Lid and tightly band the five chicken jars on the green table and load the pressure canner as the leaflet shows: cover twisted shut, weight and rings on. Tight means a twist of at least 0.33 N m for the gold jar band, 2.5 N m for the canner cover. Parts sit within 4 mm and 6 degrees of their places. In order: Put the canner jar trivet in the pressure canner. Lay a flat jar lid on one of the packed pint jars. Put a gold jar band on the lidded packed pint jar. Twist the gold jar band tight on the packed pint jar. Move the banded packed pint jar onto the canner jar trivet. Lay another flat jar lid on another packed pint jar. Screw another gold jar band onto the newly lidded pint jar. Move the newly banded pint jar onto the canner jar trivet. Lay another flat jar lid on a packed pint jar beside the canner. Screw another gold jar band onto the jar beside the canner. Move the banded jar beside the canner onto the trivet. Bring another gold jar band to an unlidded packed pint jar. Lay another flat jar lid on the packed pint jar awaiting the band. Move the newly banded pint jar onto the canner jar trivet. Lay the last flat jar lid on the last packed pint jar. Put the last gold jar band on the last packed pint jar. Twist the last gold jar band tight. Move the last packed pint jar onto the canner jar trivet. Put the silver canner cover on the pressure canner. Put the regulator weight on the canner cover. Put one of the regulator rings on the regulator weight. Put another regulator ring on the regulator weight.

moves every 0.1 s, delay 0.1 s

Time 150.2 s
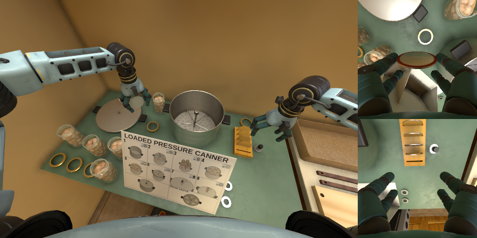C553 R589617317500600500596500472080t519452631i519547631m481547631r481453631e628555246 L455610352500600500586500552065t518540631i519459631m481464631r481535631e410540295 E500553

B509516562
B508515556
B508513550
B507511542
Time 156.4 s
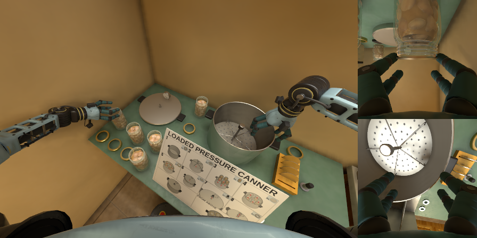C553 R589617318500600500596500472080t519452631i519547631m481547631r481453631e626555251 L411636367559550563427500569065t518540631i519459631m481464631r481535631e382572265 E500553

Lt500503500i500496500m500496500r500504500
Lt500505500i500494500m500494500r500506500
Lt500507500i500494500m500491500r500510500
Lt500504500i500498500
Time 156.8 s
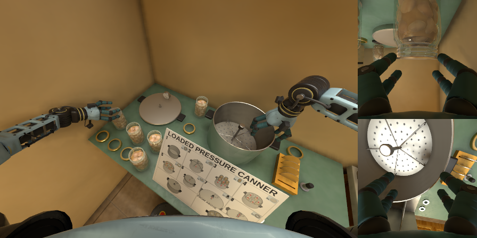C553 R589617318500600500596500472080t519452631i519547631m481547631r481453631e626555250 L411636367559550563427500569075t518545631i519454631m481459631r481540631e382573265 E500553

Lt500501500
L501498499499500501500
L502494500495500505500
L503490501489500510500
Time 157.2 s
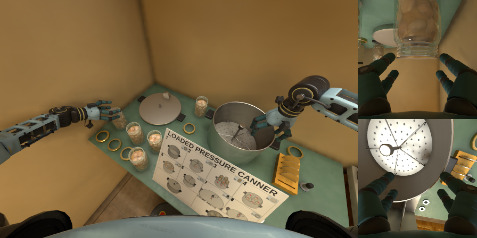C553 R589617318500600500596500472080t519452631i519547631m481547631r481453631e626555251 L412636367558552562427500569076t518546631i519454631m481455631r481545631e382571265 E500553

L505485503481500517500
L506484505474500524500
L505484506470500529500
L503486507468499531500
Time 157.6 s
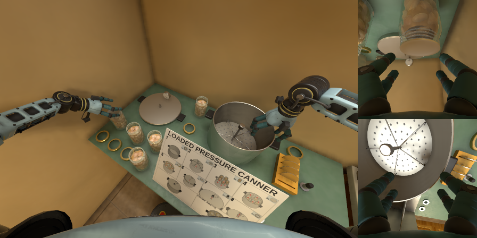C553 R589617318500600500596500472080t519452631i519547631m481547631r481453631e626555251 L414632368544578544428501569076t518546631i519454631m481455631r481546631e384560273 E500553

L502487506468499532500
L502488506468499531500
L502489504473499527500
L503491503479500521500
